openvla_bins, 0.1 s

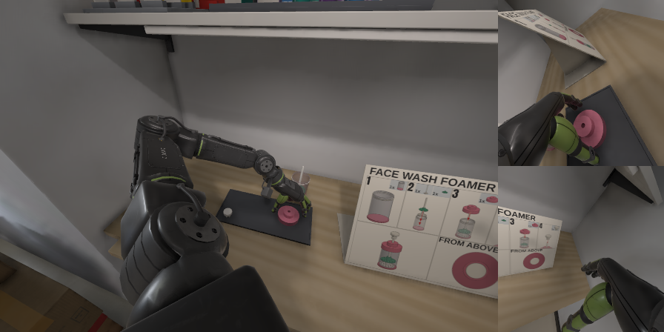R 538 168 152, 0 79 62, 88 -29 37, 96, tips 15 -12 123, 21 106 124, 4 106 125, -13 107 122, -28 104 102. L 143 160 678, 0 79 61, -99 -7 9, 92, tips 15 7 125, 24 -100 126, 7 -100 125, -10 -40 66, -22 -39 60. Base. Head 62 38. Camera 585, 0 -79 -62

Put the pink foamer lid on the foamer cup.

128 128 128 128 128 128 255 128 128 128 128 128 128 128 128 128 128 128 128 128 128 128 128 130 129 128 128 128 243 128 128 128 128 128 128 128 128 128 128 128 128 128 128 128 128 128 128 128 128
